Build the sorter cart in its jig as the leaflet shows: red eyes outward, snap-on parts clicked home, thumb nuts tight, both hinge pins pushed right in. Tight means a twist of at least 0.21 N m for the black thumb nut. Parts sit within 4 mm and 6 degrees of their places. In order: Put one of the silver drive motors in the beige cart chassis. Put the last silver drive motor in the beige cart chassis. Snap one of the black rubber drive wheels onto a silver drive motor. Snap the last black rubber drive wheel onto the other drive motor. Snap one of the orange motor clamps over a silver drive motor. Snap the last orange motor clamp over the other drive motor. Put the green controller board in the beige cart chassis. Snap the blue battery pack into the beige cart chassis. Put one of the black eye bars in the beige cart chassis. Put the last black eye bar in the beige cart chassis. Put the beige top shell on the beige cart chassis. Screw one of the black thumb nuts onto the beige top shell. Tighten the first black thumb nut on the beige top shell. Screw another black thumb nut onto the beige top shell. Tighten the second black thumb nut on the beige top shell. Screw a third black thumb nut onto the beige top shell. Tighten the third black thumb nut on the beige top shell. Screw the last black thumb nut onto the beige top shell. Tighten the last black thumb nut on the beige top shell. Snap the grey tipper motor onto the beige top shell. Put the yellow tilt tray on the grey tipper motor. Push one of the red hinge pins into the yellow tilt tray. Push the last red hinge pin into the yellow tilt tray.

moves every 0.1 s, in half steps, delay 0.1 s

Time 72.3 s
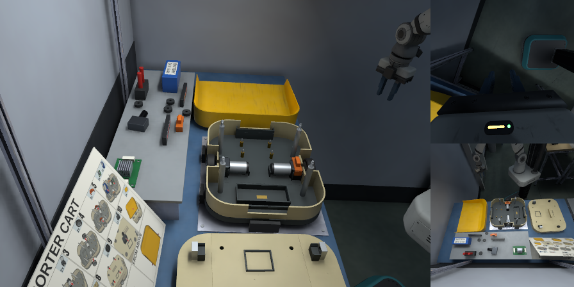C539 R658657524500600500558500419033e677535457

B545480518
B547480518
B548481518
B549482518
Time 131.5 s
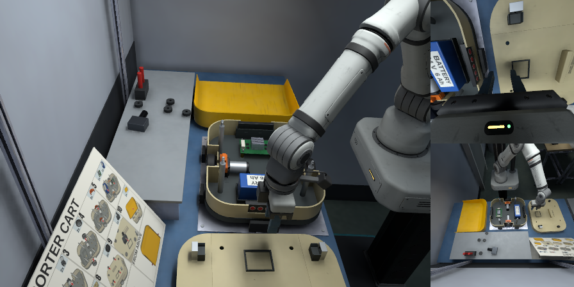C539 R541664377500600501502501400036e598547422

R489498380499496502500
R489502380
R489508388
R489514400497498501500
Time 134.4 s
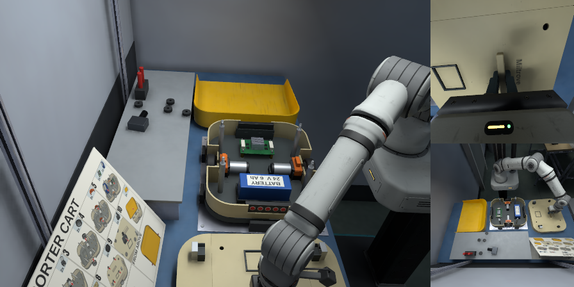C539 R537681336501600500504500400014e591578397

R501456503
R500420512500504500500
R501394523502508501500
R501390535502514501500
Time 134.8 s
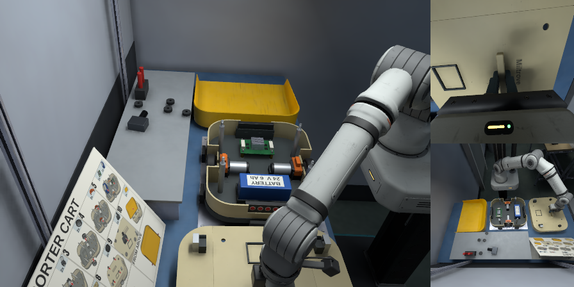C539 R537671337501600499502499400014e593574399

R501400547502518501500
R500416557502522501500
R500426562503526499500
R501436560503528499500
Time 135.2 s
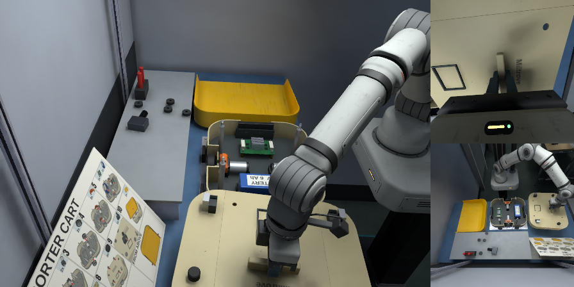C539 R537653347500600499487499401014e597560408

R500444557503528499500
R500452557503528499500
R501458560503528499500
R501462560503528499500
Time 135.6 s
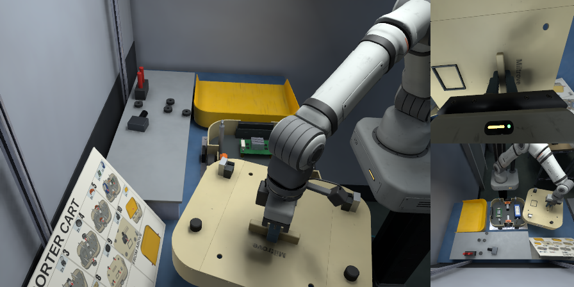C539 R537643358501600499466499406014e600550417

R502464558503528499500
R499466559503528499500
R499468559503528499500
R500470562503530499500
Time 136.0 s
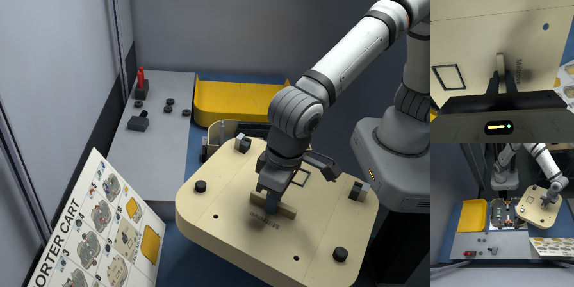C539 R537637371500600499446499416014e603543425

R502472563503530499500
R501474564503528499500
R499476564501528498500
R499480564501528498500
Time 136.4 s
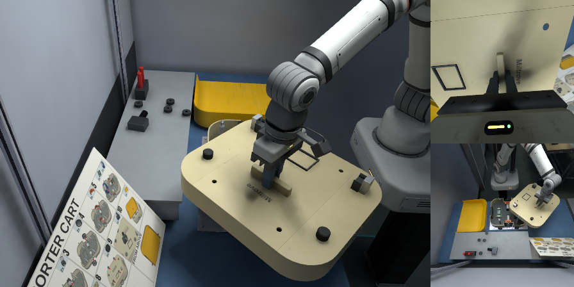C539 R536632384499600499429499430014e607538432

R499482564501528498500
R501482564503528499500
R500484566501530498500
R500486566502528497500
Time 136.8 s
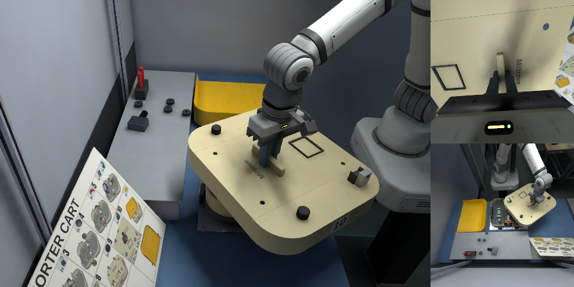C539 R536630397499600499415499447014e610534440

R498488565502528497500
R500492566503528499500
R500494566501530498500
R501496572502528497500
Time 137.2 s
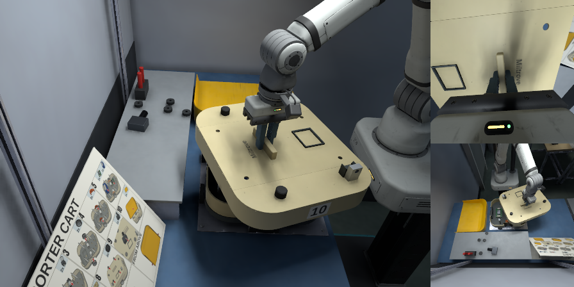C539 R535629410499600499406499467014e612531446

R497500576501528498500
R497506583501526498500
R499514589502524497500
R497526592502520497500
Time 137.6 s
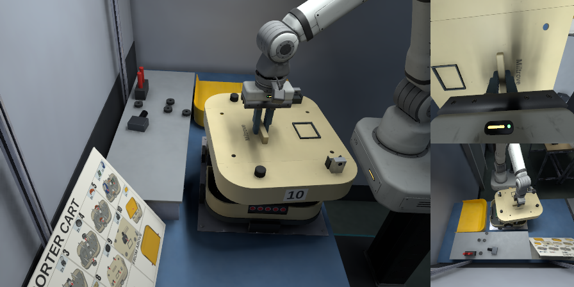C539 R535631427499600499401499487014e614529452

R495538591501516498500
R497552576499510497500
R498560554500506496500
R499556527
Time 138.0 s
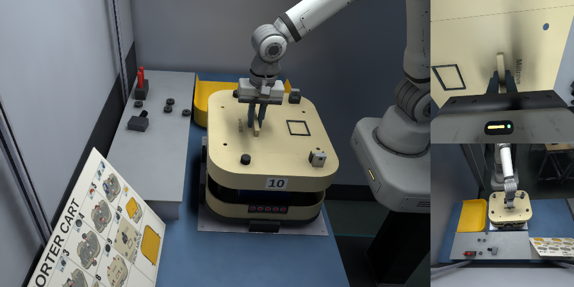C539 R533641444499600499400499498014e611530457

R501540510
R503518502501500498500
hold
hold
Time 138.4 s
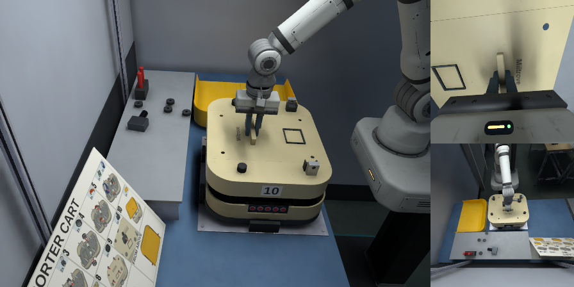C539 R533649446499600500400499499014e606532458

hold
R505496496499502493500
R507500495
R506510497498502495500
R504516500
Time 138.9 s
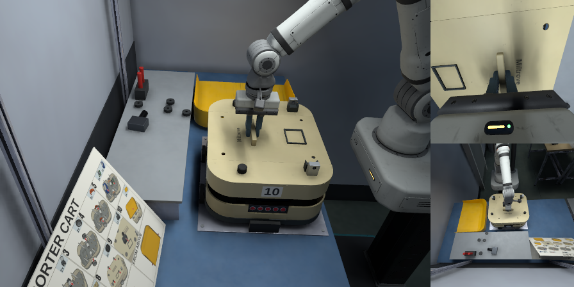C539 R534650446501600500400501500014e605533457

R503510502500500496500
hold
hold
hold
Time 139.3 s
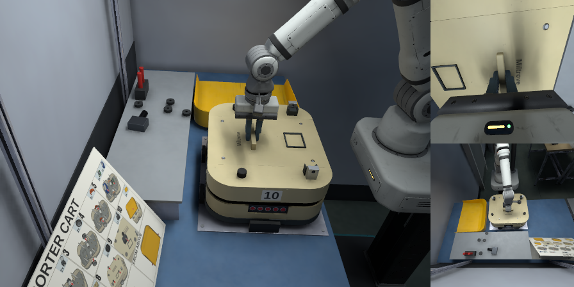C539 R534653446502600500400502500014e603534457

hold
hold
R503504499
R503514499
R503518499
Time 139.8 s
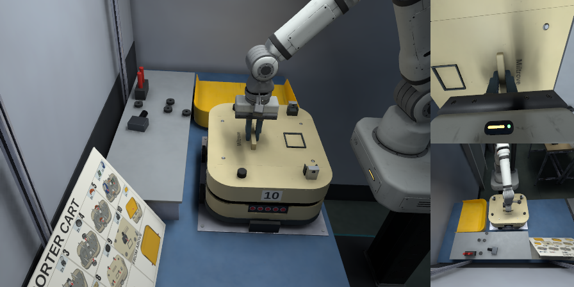C539 R534653446502600499400502500014e603534457

R500514500
R502506501
hold
hold
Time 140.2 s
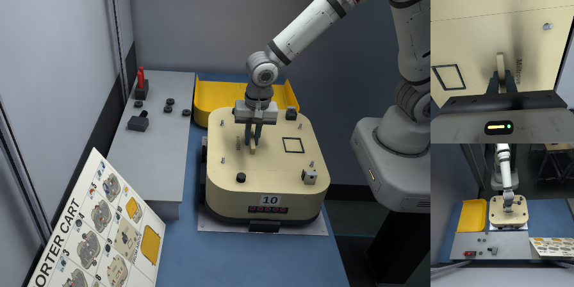C539 R534657446501600500400501500014e601535457

R504506500499500497514
hold
hold
hold
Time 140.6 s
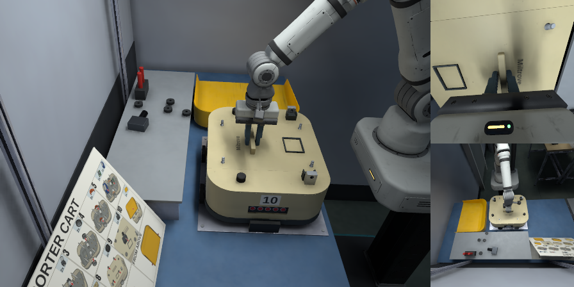C539 R535657446501600500400501500023e601535457

R493506501
hold
hold
hold
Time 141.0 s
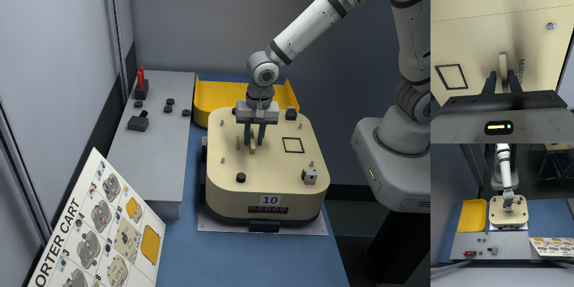C539 R535657446502600499400502500027e601535457

R495484502
R493460501500498500524
R490430506500492500500
R485414515500480500500
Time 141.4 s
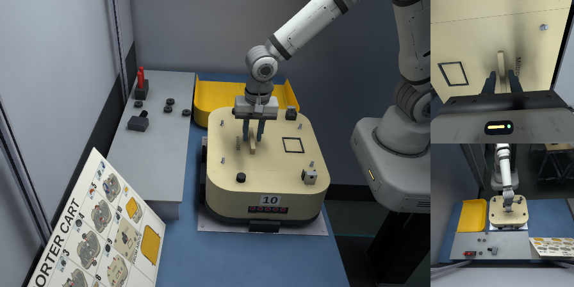C539 R534652446502600499400502499032e603534457

R462422531500460500500
R445444545500440500500
R439466548500428500500
R445480545500424500500
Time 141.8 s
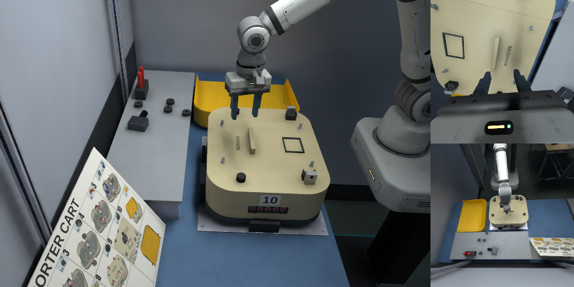C539 R525637453502600500406502466051e606532460

R453490540498420499500
R456496537498420499500
R458498534499420502500
R459498532499418502500
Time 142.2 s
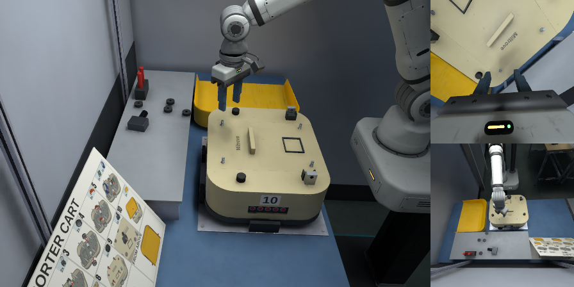C539 R515635461503600499439501421051e599536463

R462498531499418502500
R461502533500420500500
R461504533500420500500
R461504533500420500500
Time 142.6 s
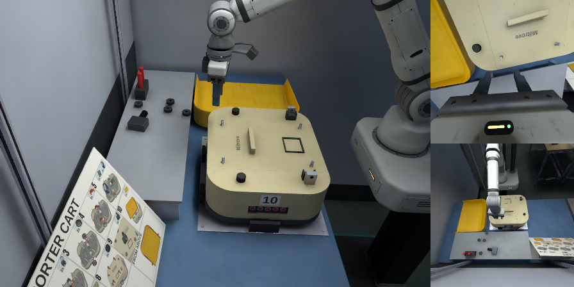C539 R507635468502600500493500400051e593540466

R461504533499418502500
R462504531499418502500
R462506531500420500500
R461506533500420500500
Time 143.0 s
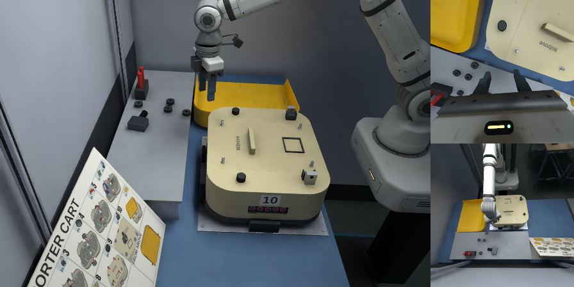C539 R499636474502600500550499413051e586545469

R459508532499420502500
R462508531499420502500
R462510531500418500500
R462510531500418500500
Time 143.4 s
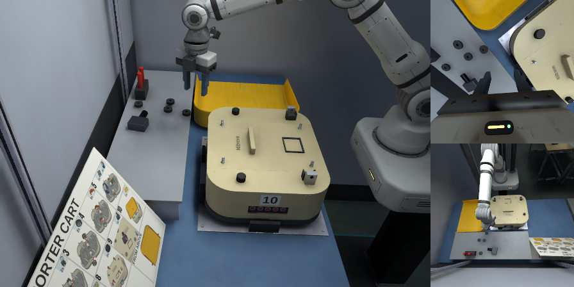C539 R490638481502600500589498455051e579552472

R462512531500420500500
R464512532499420502500
R461516533499420502500
R457520536500420500500
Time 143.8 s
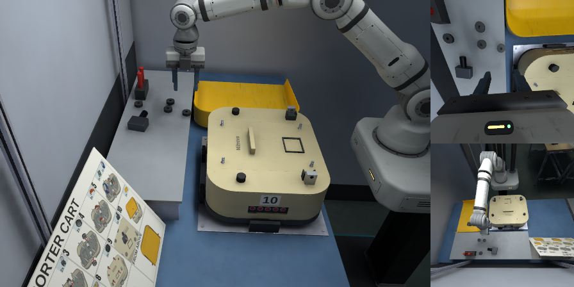C539 R482640488501600500599499512051e572560475

R451526539500420500500
R449536542500422500500
R452554542500430500500
R456570537499442502500
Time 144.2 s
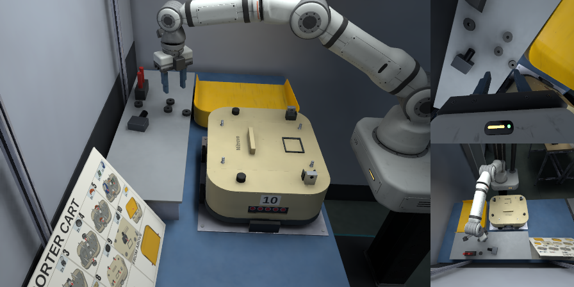C539 R472647496502600500577499563051e564575480

R470568525499464502500
R487554511500484500500
R497530501500494500500
hold
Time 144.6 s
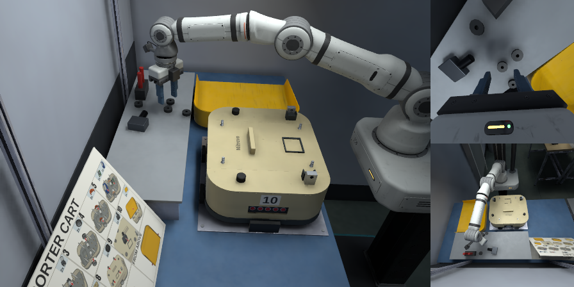C539 R467660500502600500561499579051e557592483

hold
hold
hold
hold
R499512502501502503500
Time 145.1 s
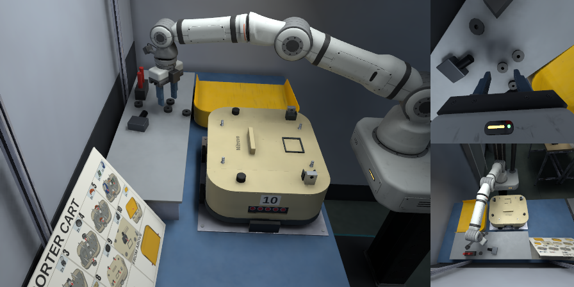C539 R467660500502600500560499580051e557592483

R499526502
R501534503
R501536503
R500532500
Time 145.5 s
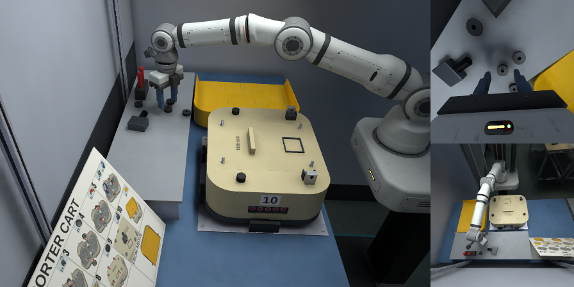C539 R467665501501600500561500579051e557593483

R501526498
R501516498
hold
hold
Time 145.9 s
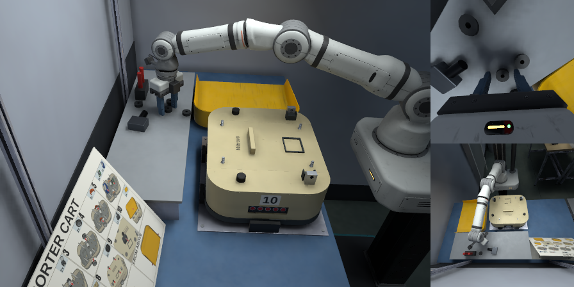C539 R467670501501600500561500579051e557594483

hold
R500500500500502500460
R500502500500502500460
R500502500500500500460
R500500500500500500460
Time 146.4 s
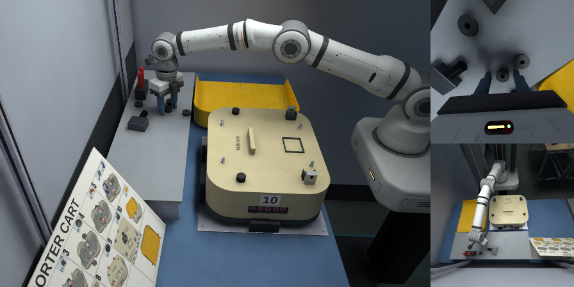C539 R467671501500600500562500578044e556595483

R502500501500500500465
R502500501
hold
R500496500
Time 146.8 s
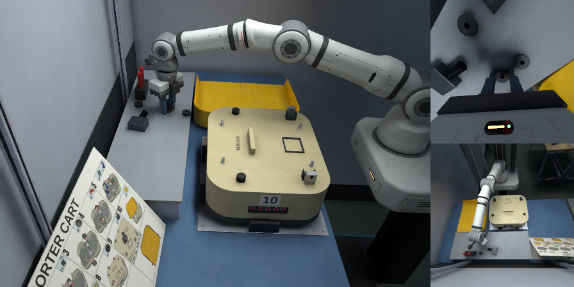C539 R467671501501600500562500579029e556595483

R503476499
R509454496
R537438486499498502500
R570434477500496500500
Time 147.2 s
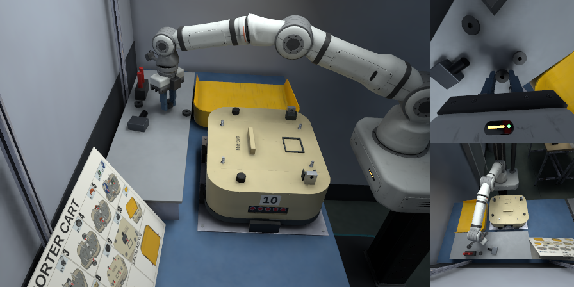C539 R468665500500600500562500579029e557591483

R600436469500494500500
R614446465500492500500
R619456463499490497500
R620460462499488497500
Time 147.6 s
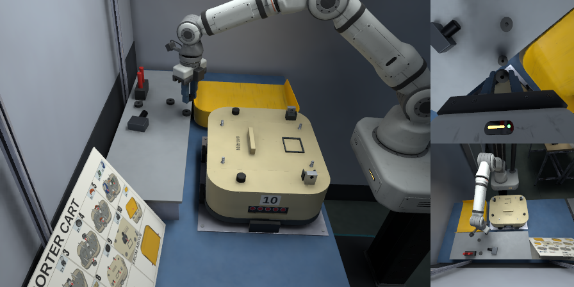C539 R489653494499600500558500582029e572562479

R622464463499486497500
R623468461501486498500
R623470461501486498500
R623472461500486500500
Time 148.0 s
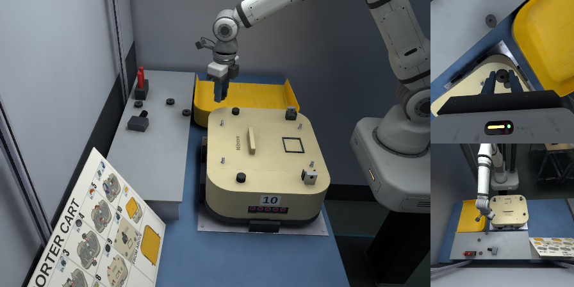C539 R514646486499600500550500587029e591542474

R622472463498486499500
R623474461499484497500
R623478461499486497500
R623482461501488498500
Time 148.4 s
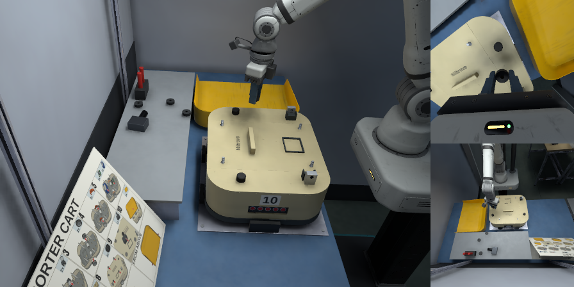C539 R540640477499600500540500592029e613529469

R624486462500490500500
R620494462498492499500
R601512467499494497500
R575526476
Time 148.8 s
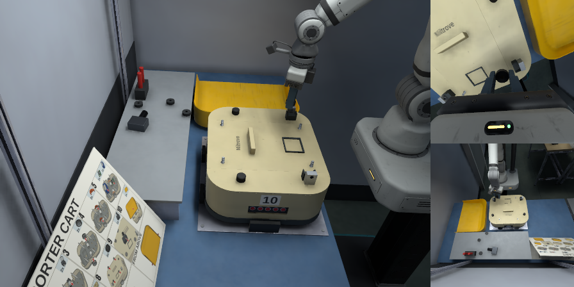C539 R565638470499600500534500594029e636522466

R540536486
R515536494
R503524499
R500510500
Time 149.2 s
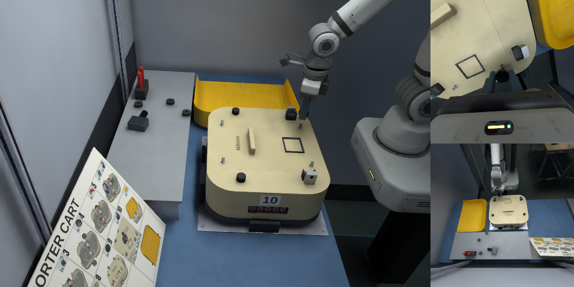C539 R573645467500600500533500594029e640521465

hold
hold
R498508503
R497518505498500499500
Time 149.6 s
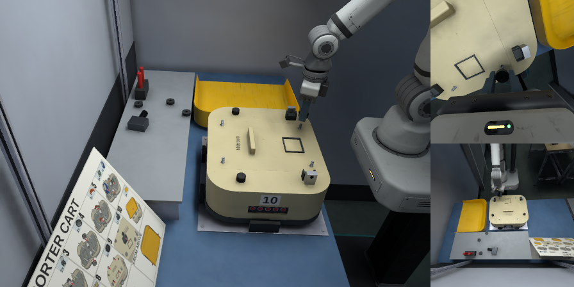C539 R573646467500600500533500594029e639522465

R498526503
R500530500
R501530498
R500526500
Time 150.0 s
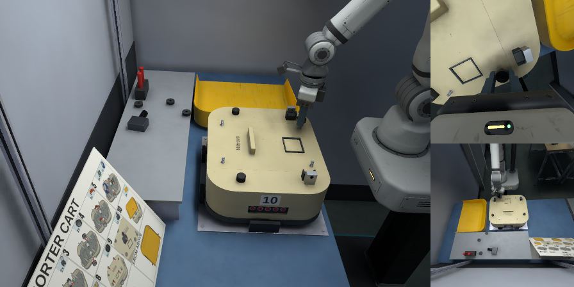C539 R573652467500600500533500594029e634522466

R500514500
hold
hold
hold
hold
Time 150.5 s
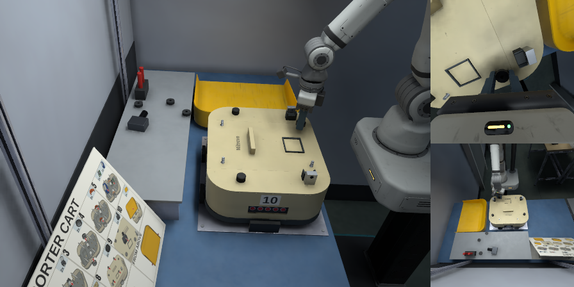C539 R573654467500600500533500594029e631523466

R497500501
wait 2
R497506501
R497512501499508502500
R496510500500548500500
R496506500500594500500
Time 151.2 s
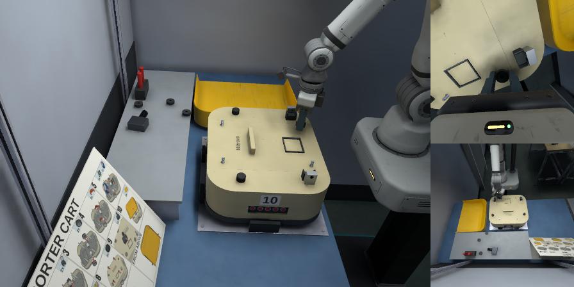C539 R573655467500600499535500594029e630523466

R496506500500618500500
R496506500500624500500
R496506500500624500500
R496506500500624500500
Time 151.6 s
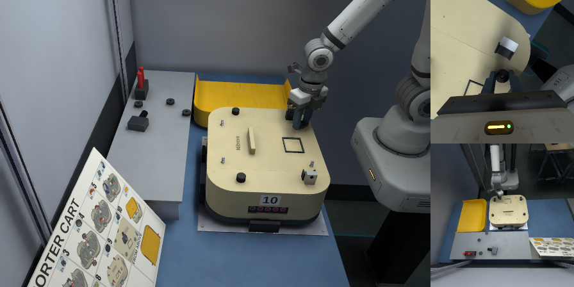C539 R573655467500600499590500544029e630523466

R496506500500624500500
R496506500500626500500
R496506500500626500500
R496506500500624500500
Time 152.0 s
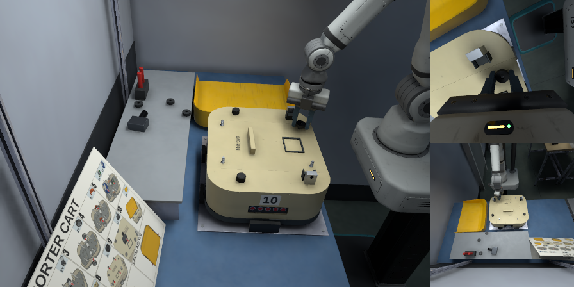C539 R573655467500600499591500458029e630523466

R496506500500624500500
R496506500500624500500
R496506500500624500500
R496506500498624499500
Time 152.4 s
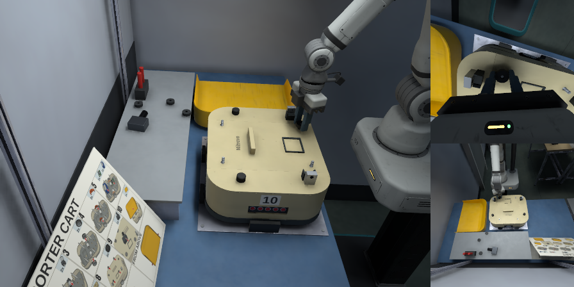C539 R573655467500600500525500403029e630523466

R496506500498626499500
R496506500500626500500
R496506500499624502500
R495504502499624502500
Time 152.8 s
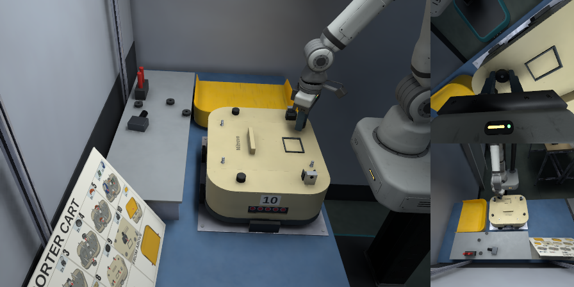C539 R573655467501600500441500420029e629523466

R495504502500624500500
R495504502500624500500
R495504502500624500500
R496504500500626500500
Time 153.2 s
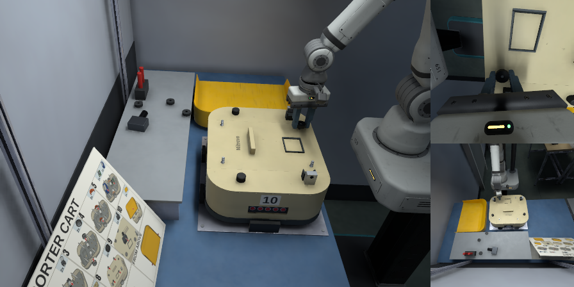C539 R573655467501600499400501495029e629523466

R496504500500626500500
R496504500500624500500
R496504500500624500500
R496504500500616500500
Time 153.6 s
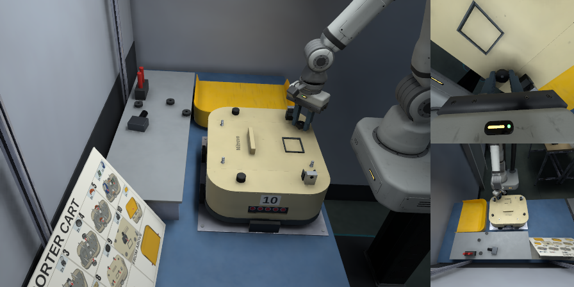C539 R573655467500600500433501574029e629523466

R496504500500576500500
hold
R496504500500506500500
hold
